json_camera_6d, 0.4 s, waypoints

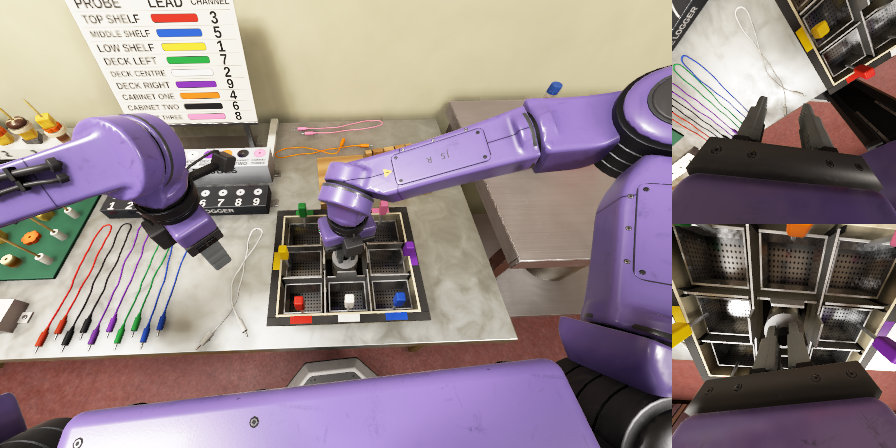R 19 62 572, 0 54 84, 96 -25 16, 16. L -208 43 455, 0 54 84, 70 60 -39, 46. Base. Head -6 57. Camera 622, 0 -54 -84
{"right": {"position": [0.019, 0.062, 0.572], "rotation": [-0.292, -0.806, 0.515, 0.956, -0.247, 0.157], "gripper": 0.016}, "left": {"position": [-0.208, 0.043, 0.455], "rotation": [0.716, -0.587, 0.377, 0.698, 0.599, -0.392], "gripper": 0.046}, "base": [0.000, 0.000, 0.000], "head": [-0.100, 1.000]}

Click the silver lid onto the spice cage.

{"right": {"position": [0.019, 0.060, 0.568], "rotation": [-0.294, -0.803, 0.519, 0.956, -0.246, 0.161], "gripper": 0.000}, "left": {"position": [-0.209, 0.041, 0.456], "rotation": [0.716, -0.586, 0.378, 0.698, 0.598, -0.394], "gripper": 0.046}, "base": [0.000, 0.000, 0.000], "head": [-0.101, 0.999]}
